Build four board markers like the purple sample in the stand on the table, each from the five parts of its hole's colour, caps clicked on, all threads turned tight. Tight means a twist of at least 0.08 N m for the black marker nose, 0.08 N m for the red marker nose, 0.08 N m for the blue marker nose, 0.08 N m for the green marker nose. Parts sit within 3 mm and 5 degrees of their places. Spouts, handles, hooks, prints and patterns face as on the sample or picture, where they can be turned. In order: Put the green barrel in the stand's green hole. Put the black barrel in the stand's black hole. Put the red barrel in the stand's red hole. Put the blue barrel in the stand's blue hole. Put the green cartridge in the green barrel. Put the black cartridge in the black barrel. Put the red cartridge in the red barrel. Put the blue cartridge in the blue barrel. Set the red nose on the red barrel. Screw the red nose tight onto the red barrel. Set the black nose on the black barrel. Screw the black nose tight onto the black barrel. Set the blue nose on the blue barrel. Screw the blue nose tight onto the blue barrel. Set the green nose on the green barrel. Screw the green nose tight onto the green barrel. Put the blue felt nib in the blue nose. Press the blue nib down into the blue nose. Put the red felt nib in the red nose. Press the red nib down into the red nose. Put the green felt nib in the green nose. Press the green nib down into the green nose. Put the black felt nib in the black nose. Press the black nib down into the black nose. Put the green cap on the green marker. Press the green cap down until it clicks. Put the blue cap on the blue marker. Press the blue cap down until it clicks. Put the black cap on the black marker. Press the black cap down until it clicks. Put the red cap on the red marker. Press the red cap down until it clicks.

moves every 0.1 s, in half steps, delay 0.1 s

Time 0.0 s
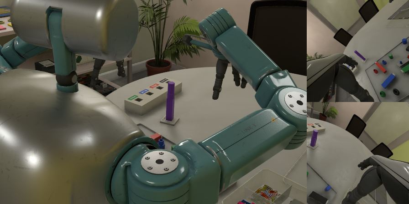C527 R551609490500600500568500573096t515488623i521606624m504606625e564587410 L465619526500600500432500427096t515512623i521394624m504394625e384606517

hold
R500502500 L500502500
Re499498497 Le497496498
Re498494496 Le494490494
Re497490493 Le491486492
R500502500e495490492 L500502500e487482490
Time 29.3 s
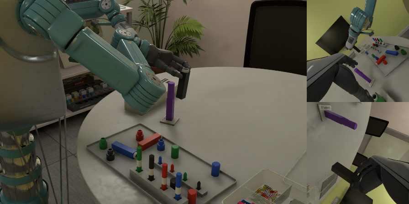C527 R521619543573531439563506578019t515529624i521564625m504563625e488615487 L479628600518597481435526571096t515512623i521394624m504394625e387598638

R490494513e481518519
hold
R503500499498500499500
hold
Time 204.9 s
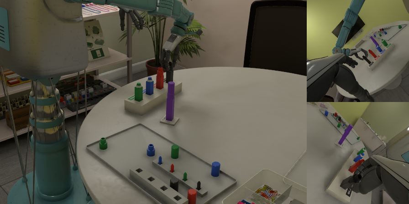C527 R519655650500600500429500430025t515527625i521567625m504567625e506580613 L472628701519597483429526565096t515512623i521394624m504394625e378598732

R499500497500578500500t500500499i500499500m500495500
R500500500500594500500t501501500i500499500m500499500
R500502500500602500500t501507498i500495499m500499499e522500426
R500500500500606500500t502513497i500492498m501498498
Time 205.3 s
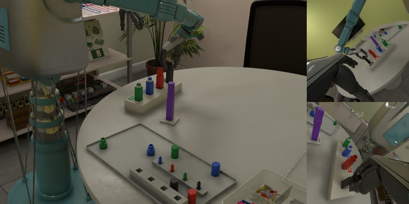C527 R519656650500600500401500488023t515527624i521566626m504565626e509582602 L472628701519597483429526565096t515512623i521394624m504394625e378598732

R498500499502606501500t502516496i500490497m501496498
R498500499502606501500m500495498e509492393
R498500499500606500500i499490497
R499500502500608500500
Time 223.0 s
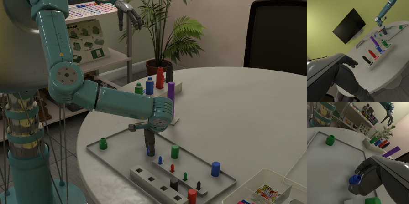C527 R499680521500600500487500599037t516521625i521573625m504573625e439610495 L470628701519597482428526564096t515512623i521394624m504394625e379591704

hold
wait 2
Rt500506500i500495500m500495500
hold
Ri500495500m500495500
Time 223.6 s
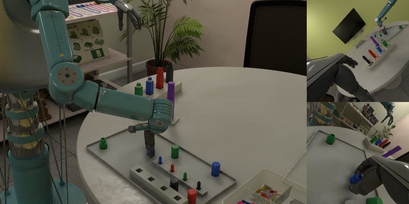C527 R499681521500600500487500599029t516525625i521569625m504569625e439610496 L470628701519597482428526564096t515512623i521394624m504394625e379591704

Rt500505500i500495500m500495500
Rt499504500i500495500m500495500
Rt499502500i500495500m500495500
Rt500503499i500498499m500499499
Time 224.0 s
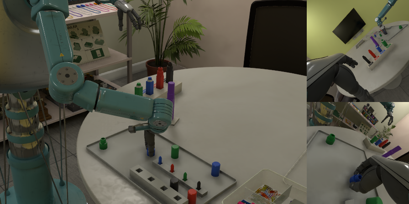C527 R499681521500600500487500599023t515527625i521565626m504565626e439610496 L470628701519597482428526564096t515512623i521394624m504394625e379591704

Rt501509498i499497499m500499499
Rt501515496i499494498m500497498
hold
R500492500t501513496i500491497m500494498
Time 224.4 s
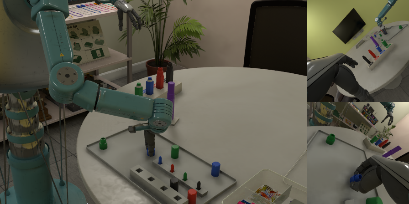C527 R499681521500600500487500599021t516530624i521565625m504565625e439610496 L470628701519597482428526564096t515512623i521394624m504394625e379591704

R499476502
R498456515500494500500
R490438539500486500500i499492498
R483434569500476500500
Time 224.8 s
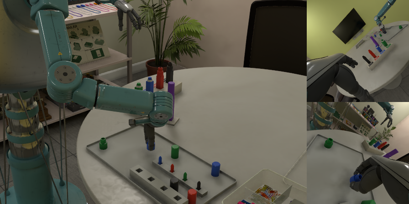C527 R498672525500600500483500598020t516529624i521564625m504565625e438607493 L470628701519597482428526564096t515512623i521394624m504394625e379591704

R475438595502466501500
R473446613502460501500e538488507
R474456620502454501500
R477462622502452501500
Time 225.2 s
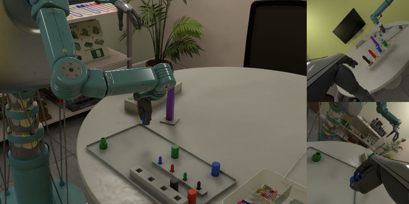C527 R493660548500600500455500589020t516529624i521564625m504565625e446605494 L470628701519597482428526564096t515512623i521394624m504394625e379590704

R482466625502450501500
R490468628502448504500
R502472628502446504500e586528609
R510476630502448501500
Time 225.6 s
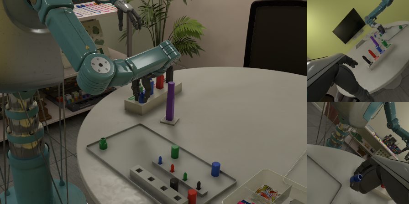C527 R490654574498600500425499566020t516529624i521564625m504565625e464608511 L470628701519597483428526564096t515512623i521394624m504394625e379590704

R516478631503450499500e576508636
R520478629503454499500e574480632
R520482625502460501500e567466632
R518488612502466501500e545468626
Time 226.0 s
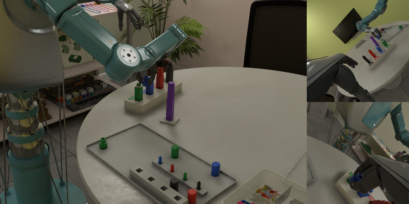C527 R494650602497600500407498537020t516529624i521564625m504565625e479606540 L470628701519597483428526564096t515512623i521394624m504394625e379591704

R516492597501474498500
R510498572501482498500
R504508547501490498500
R502510524
